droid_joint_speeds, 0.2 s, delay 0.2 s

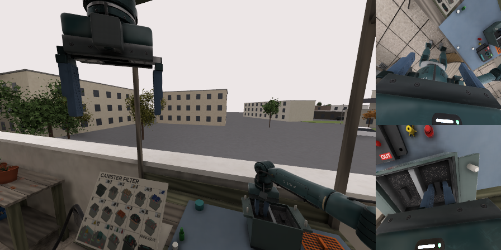R joints 71 62 -69 68 -100 91 -141, 507 -489 140, -1 0 -100, 57 82 0, 22. L joints 165 -3 -134 56 -10 111 -138, 352 20 607, 0 0 -100, 0 -100 0, 110. Torso joints 479. Base. Camera 118 -27 608, 95 -29 -14, -29 -96 0

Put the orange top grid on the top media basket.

[0.25, 0.14, 0.09, 0.21, 0.04, 0.36, 0.23, 0.80, 0.01, 0.01, 0.00, 0.01, 0.00, 0.00, 0.00, 0.00, 0.000, 0.000, 0.000, 0.00]
